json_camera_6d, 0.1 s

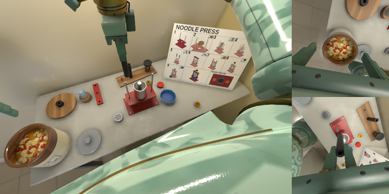R -71 -132 353, 0 49 87, -12 -86 49, 18. L -465 71 340, -1 50 87, 90 -37 22, 110. Base. Head -26 60. Camera 584, 0 -50 -87
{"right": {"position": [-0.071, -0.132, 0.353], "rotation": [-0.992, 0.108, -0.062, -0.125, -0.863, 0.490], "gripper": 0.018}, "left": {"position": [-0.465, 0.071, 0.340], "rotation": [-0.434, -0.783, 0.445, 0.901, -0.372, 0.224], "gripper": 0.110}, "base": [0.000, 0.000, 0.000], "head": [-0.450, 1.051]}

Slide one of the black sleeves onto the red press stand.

{"right": {"position": [-0.068, -0.121, 0.354], "rotation": [-0.992, 0.109, -0.062, -0.126, -0.859, 0.496], "gripper": 0.000}, "left": {"position": [-0.465, 0.071, 0.340], "rotation": [-0.434, -0.783, 0.445, 0.901, -0.372, 0.224], "gripper": 0.110}, "base": [0.000, 0.000, 0.000], "head": [-0.449, 1.051]}
